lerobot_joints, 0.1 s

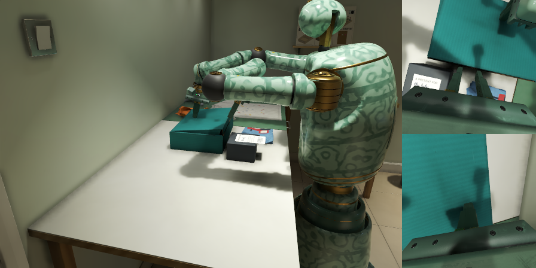R joints 114 1 -108 61 123 -86 -19, 637 11 882, 20 3 -98, 96 22 20, 0. L joints 104 17 -86 123 118 -131 -18, 448 40 919, 40 8 -91, 21 -98 1, 30. Torso joints 210. Base. Camera 91 1106 1266, 40 -84 -37, -91 -42 0
{"right_j1.pos": 113.8, "right_j2.pos": 0.9, "right_j3.pos": -108.0, "right_j4.pos": 61.1, "right_j5.pos": 123.0, "right_j6.pos": -85.6, "right_j7.pos": -18.7, "right_grip.pos": 0, "left_j1.pos": 104.3, "left_j2.pos": 17.4, "left_j3.pos": -85.7, "left_j4.pos": 122.8, "left_j5.pos": 118.2, "left_j6.pos": -130.8, "left_j7.pos": -18.2, "left_grip.pos": 28, "t1.pos": 210.1, "forward.pos": 0.0, "left.pos": 0.0, "turn_left.pos": 0.0}

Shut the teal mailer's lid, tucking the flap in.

{"right_j1.pos": 113.6, "right_j2.pos": 0.9, "right_j3.pos": -108.2, "right_j4.pos": 61.0, "right_j5.pos": 122.9, "right_j6.pos": -85.5, "right_j7.pos": -18.7, "right_grip.pos": 0, "left_j1.pos": 104.2, "left_j2.pos": 17.4, "left_j3.pos": -85.3, "left_j4.pos": 122.8, "left_j5.pos": 118.8, "left_j6.pos": -131.6, "left_j7.pos": -17.7, "left_grip.pos": 28, "t1.pos": 209.5, "forward.pos": 0.0, "left.pos": -0.1, "turn_left.pos": 0.0}
